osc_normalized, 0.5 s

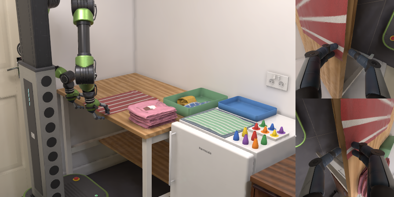R 243 -125 -3, 69 0 -72, 72 1 69, 25, tips 0 -17 145, 12 24 147, -12 25 147. L 236 120 -3, 69 0 -72, -72 0 -69, 29, tips 0 18 145, 12 -24 147, -12 -33 147. Base. Camera -1033 -2222 956, 58 75 -33, 79 -61 0

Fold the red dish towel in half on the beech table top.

[-0.047, 0.000, 0.020, 0.004, -0.120, -0.002, 0.89, 0.000, 0.045, 0.000, 0.000, -0.042, -0.002, 0.000, -0.043, 0.000, -0.045, 0.002, 0.022, 0.009, -0.125, 0.003, 0.75, 0.000, -0.045, 0.000, 0.000, 0.039, -0.004, 0.000, 0.000, 0.000, 0.000, 0.000, 0.000]
